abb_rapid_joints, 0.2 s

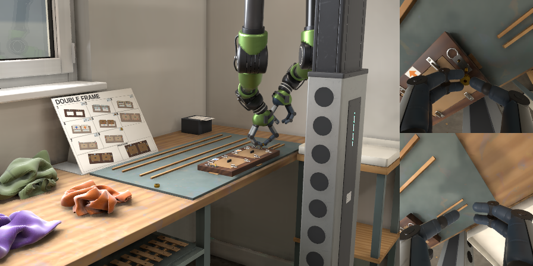R joints 55 -18 98 36 -98 65, 261 -370 101, 0 0 -100, -51 -86 0, 21, tips 0 -20 129, 12 18 130, -12 19 130. L joints -58 7 63 43 -67 86, 241 -159 43, 0 0 -100, -70 -71 0, 8, tips 0 13 128, 12 -12 131, -12 -11 131. Torso joints 825. Base. Camera -673 1575 508, 57 -80 -21, -82 -58 0
T_ROB_R: MoveAbsJ [55.5,-17.5,98.1,36.1,-98.1,64.5], vmax, fine, tool0;
T_ROB_R: g_MoveTo 21.1;
T_ROB_R: Set_thumb [0.0,-19.6,129.3];
T_ROB_R: Set_index [11.5,18.5,130.3];
T_ROB_R: Set_middle [-11.5,18.7,130.4];
T_ROB_L: MoveAbsJ [-57.5,7.0,63.0,42.9,-66.8,86.3], vmax, fine, tool0;
T_ROB_L: g_MoveTo 7.8;
T_ROB_L: Set_thumb [0.0,13.5,128.1];
T_ROB_L: Set_index [11.5,-12.0,130.9];
T_ROB_L: Set_middle [-11.5,-10.9,130.7];
Set_torso [824.9];
Set_base [0.0,0.0,0.0];

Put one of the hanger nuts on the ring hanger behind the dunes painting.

T_ROB_R: g_MoveTo 21.6;
T_ROB_R: Set_thumb [0.0,-20.1,129.1];
T_ROB_R: Set_index [11.5,18.6,130.2];
T_ROB_R: Set_middle [-11.5,18.5,130.4];
T_ROB_L: MoveAbsJ [-57.5,7.2,62.7,42.9,-66.6,86.2], vmax, fine, tool0;
T_ROB_L: g_MoveTo 0.0;
T_ROB_L: Set_thumb [0.0,9.2,126.1];
T_ROB_L: Set_index [11.5,-6.0,127.0];
T_ROB_L: Set_middle [-11.5,-6.0,127.9];
Set_base [-0.2,0.2,0.0];
